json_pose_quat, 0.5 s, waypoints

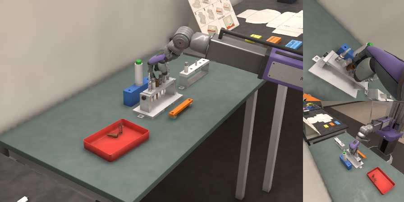R 765 247 116, 1 -5 -100, 99 11 1, 11, tips 16 36 121, 23 61 122, 7 61 123, -8 31 75, -17 31 67. Base. Camera -222 1408 824, 58 -67 -47, -75 -66 0
{"arm": {"position": [0.765, 0.247, 0.116], "rotation": [0.021, 0.668, 0.744, -0.014], "gripper": 0.011, "thumb": [0.016, 0.036, 0.121], "index": [0.023, 0.061, 0.122], "middle": [0.007, 0.061, 0.123], "ring": [-0.008, 0.031, 0.075], "little": [-0.017, 0.031, 0.067]}, "base": [0.000, 0.000, 0.000]}

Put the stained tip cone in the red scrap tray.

{"arm": {"position": [0.765, 0.247, 0.176], "gripper": 0.000, "thumb": [0.016, 0.046, 0.117], "index": [0.024, 0.059, 0.122], "middle": [0.006, 0.055, 0.120], "ring": [-0.008, 0.029, 0.069], "little": [-0.015, 0.030, 0.060]}}
